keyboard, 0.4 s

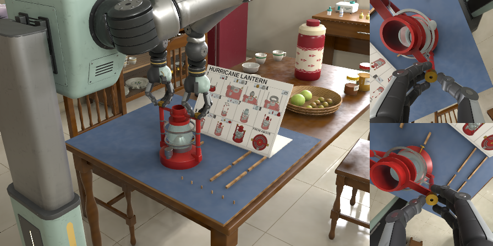R 29 625 1348, 0 100 0, 100 0 -9, 20, tips 0 -19 146, 23 8 146, 0 19 147, -23 8 146. L -110 626 1463, 0 100 0, -98 0 -19, 20, tips 0 19 145, 23 -8 147, 0 -19 146, -23 -9 147. Base. Camera 863, -1 44 90, 100 3 0

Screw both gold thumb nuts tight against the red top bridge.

R> d1 w1 e50 x15 L> e50 x15
